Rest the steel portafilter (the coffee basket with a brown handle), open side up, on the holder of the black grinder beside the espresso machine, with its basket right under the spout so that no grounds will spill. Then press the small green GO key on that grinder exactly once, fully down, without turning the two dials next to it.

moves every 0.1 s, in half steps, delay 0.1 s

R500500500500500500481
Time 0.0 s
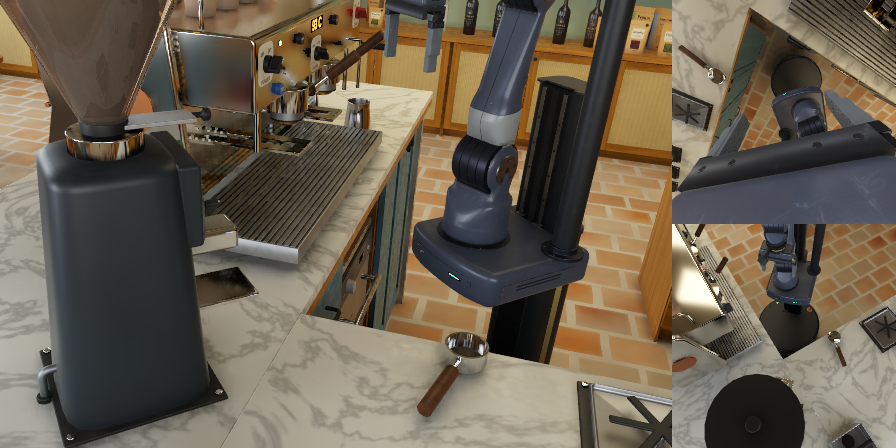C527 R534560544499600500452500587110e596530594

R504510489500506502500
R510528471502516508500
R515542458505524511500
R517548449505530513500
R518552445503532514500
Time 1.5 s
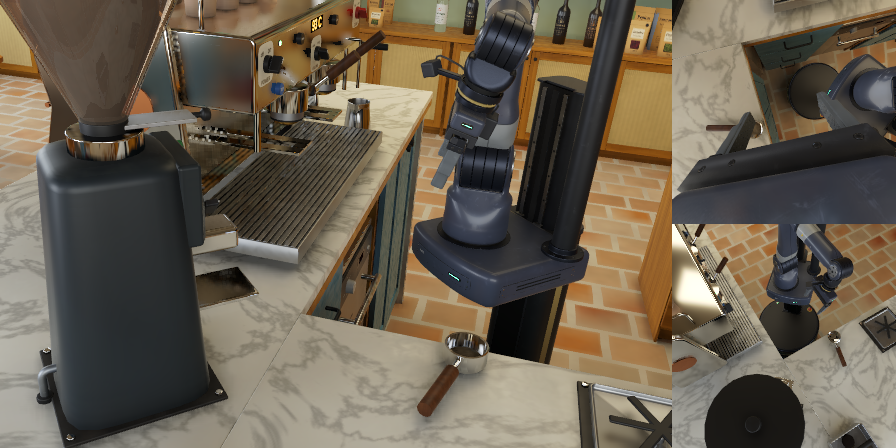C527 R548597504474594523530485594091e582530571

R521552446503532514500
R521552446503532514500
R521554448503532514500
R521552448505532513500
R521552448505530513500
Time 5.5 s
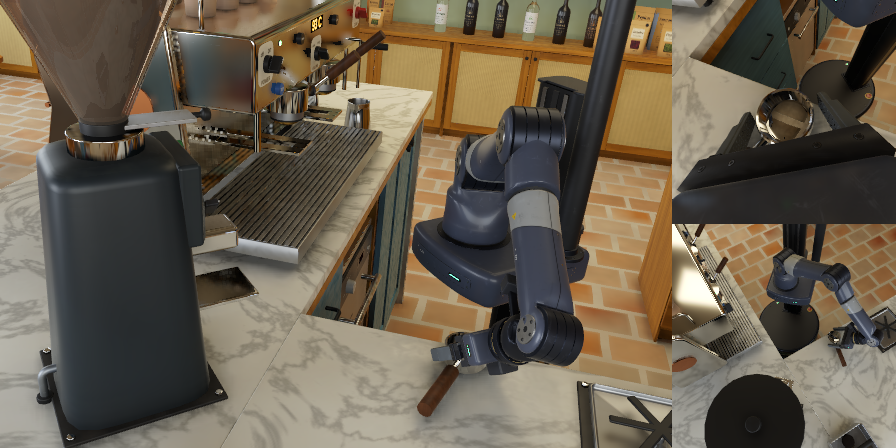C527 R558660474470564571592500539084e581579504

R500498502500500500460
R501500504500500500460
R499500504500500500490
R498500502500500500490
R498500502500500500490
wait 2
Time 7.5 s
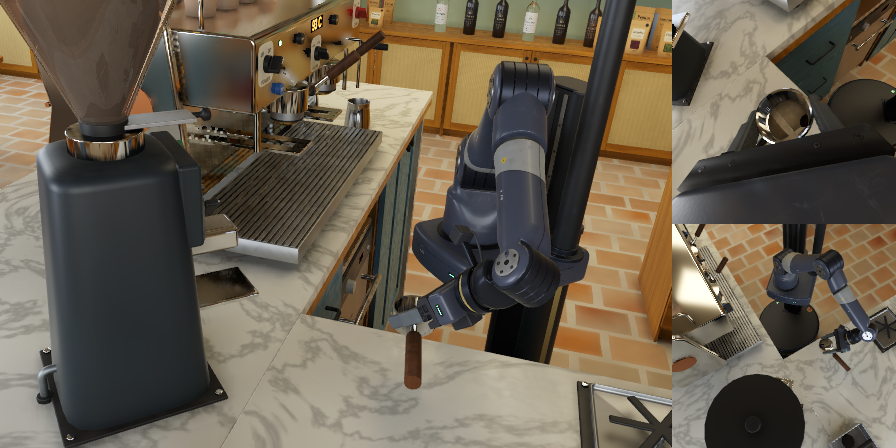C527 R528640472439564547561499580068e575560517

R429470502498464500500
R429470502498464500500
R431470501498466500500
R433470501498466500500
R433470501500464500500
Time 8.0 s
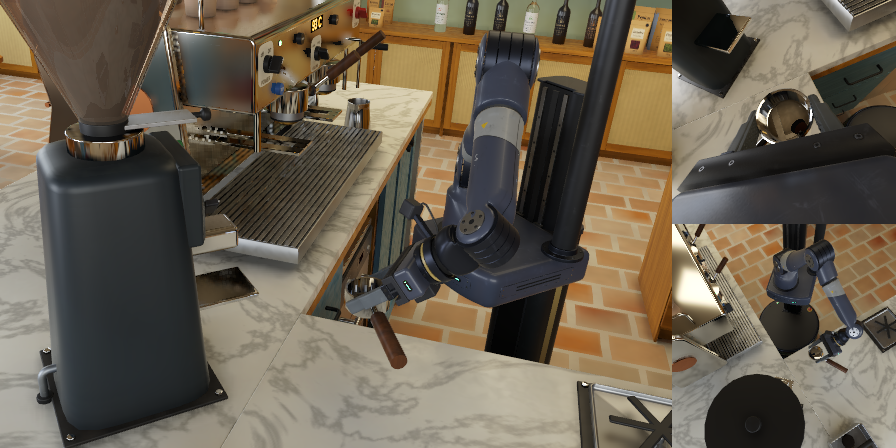C527 R511633472428564527535500594068e570551528

R433470501500464500500
R433470501498464500500
R433470501498464498500
R432472499498464498500
R430476499498466500500
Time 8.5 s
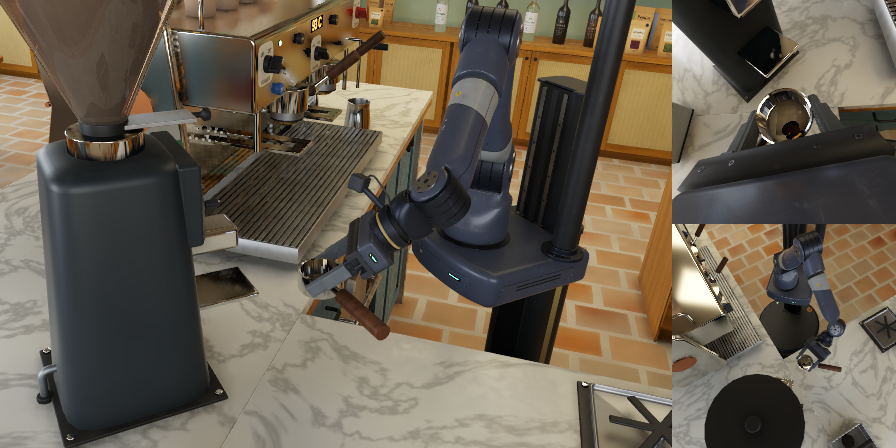C527 R492626472424565501501500600068e565544539

R428482500498466500500
R424490499498466500500
R421496497498468500500
R434500496498474500500
R451500499498480500500
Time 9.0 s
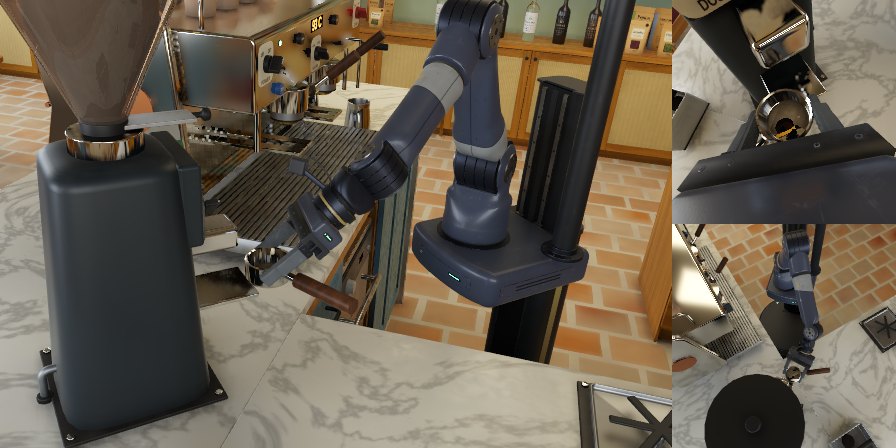C527 R470624471427564476468500595068e556544544

R473500500500488500500
hold
hold
hold
hold
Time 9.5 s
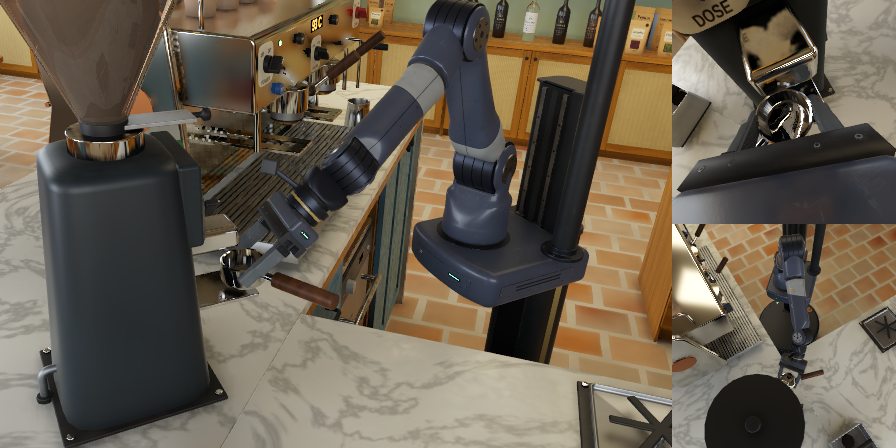C527 R467625471428564472463499593068e554545545

hold
R503496503
hold
R503496503
hold
R503496503
hold
R493500504
R474504504498500498500
R462506504
R462508504
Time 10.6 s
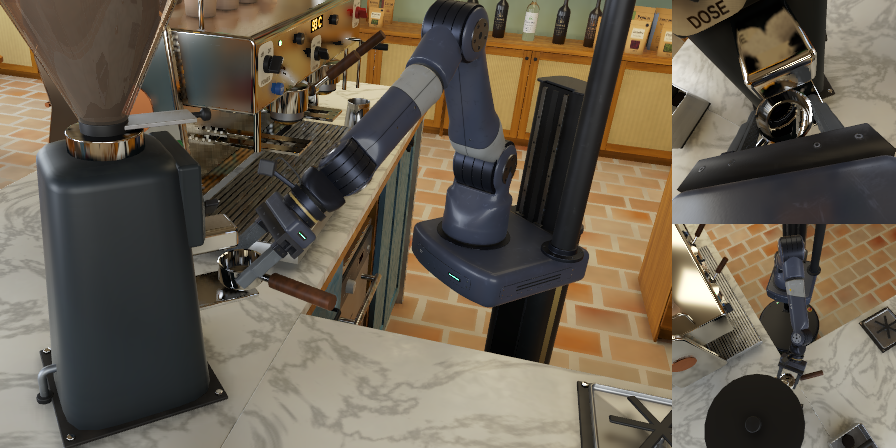C527 R462626471429564472463500593068e551547544

R472510502
R484510502
R495508503
hold
hold
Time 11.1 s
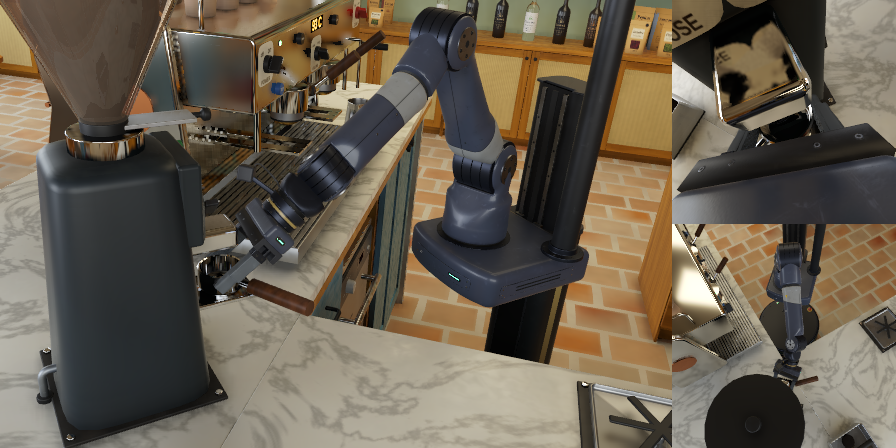C527 R457628471428564472463500593068e548549542

R501506504502500498516
hold
hold
hold
hold
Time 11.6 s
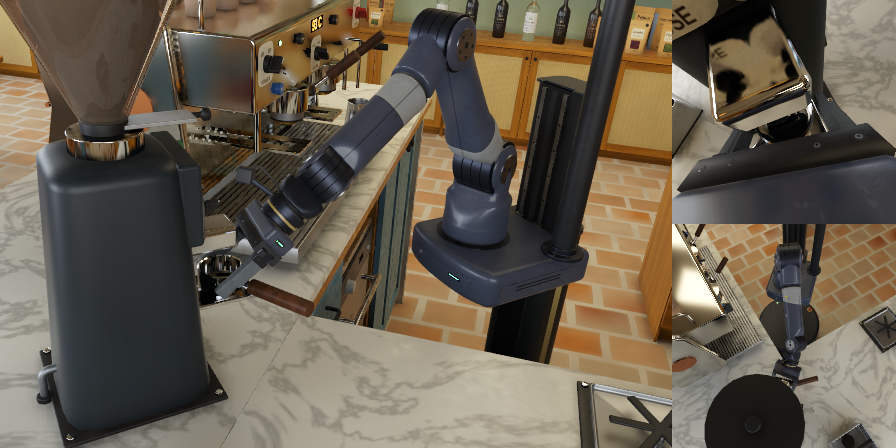C527 R457629471429565472463500593084e548549542

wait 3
R512490508
R535476517
R549454528498498502500
R551432536497496505500
R537416539497494505500
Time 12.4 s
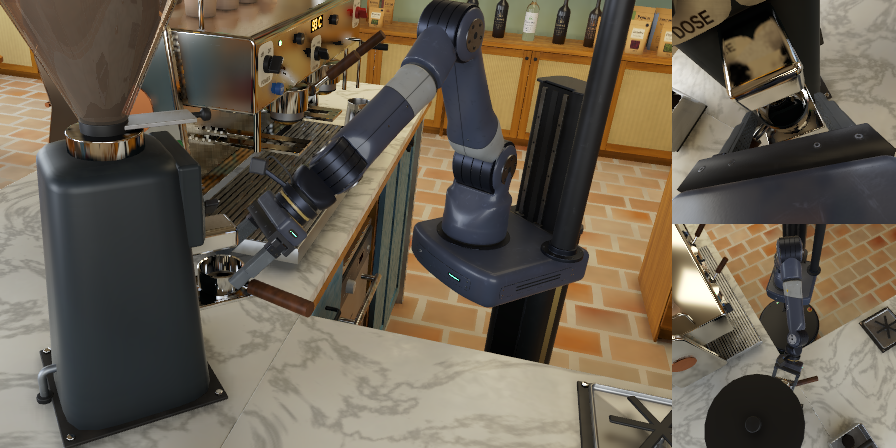C527 R465622475428563471462500593084e556542550

R519406539495490507500
R506402538496488509500
R504406536496488509500
R503420530495490507500
R502438526495492505500
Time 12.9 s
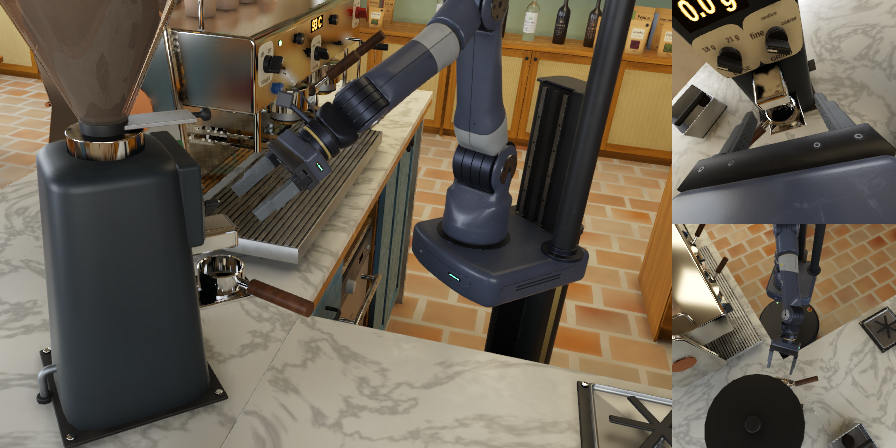C527 R470597484427557461453500588084e566533565

R502462516
R500482508498498502500
hold
hold
hold
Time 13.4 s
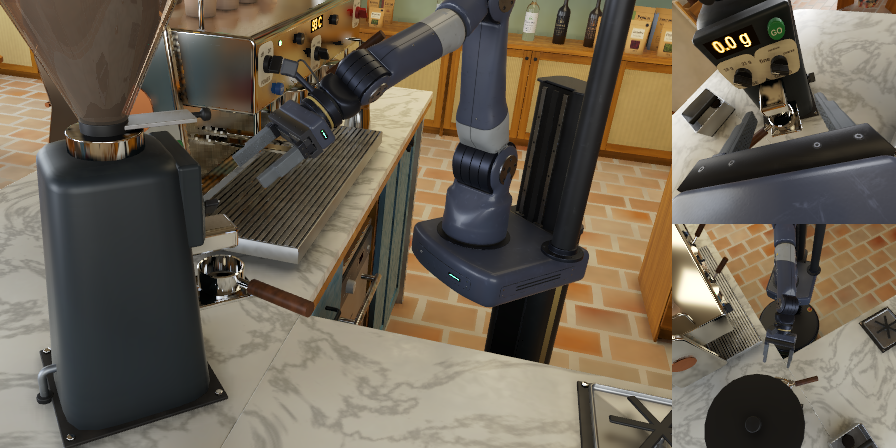C527 R470591487427554458451501587084e569532568

hold
hold
R500500500
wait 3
R490492500500500502460
R479486497499500504460
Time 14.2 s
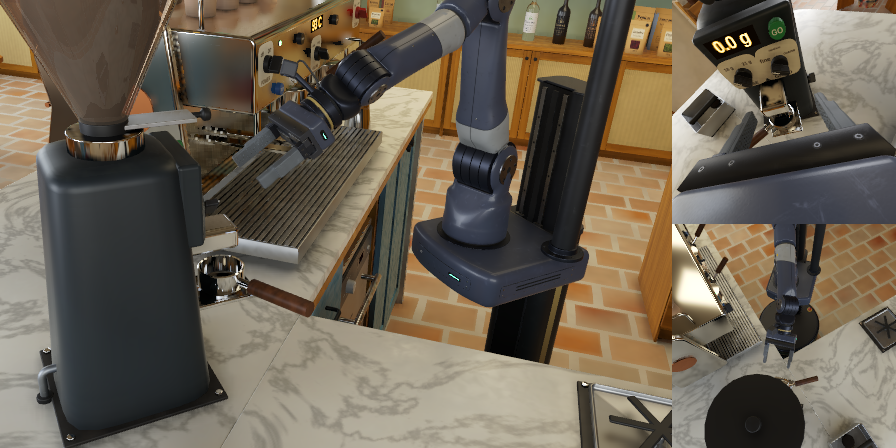C527 R469590487427554458451500587079e568532568

R474486496497500505460
R474484496497500505460
R474484496497502505460
R474484496497502505460
R475484497497500505460
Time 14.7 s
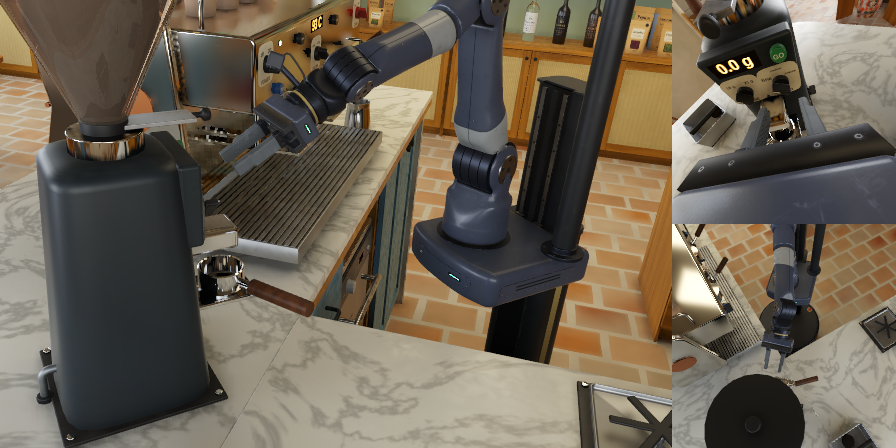C527 R462586485424550458451500587034e564533565

R475482497497500505466
R476484495497500505500
R476486493497500505500
R474486494497500505500
R474486494497500505500
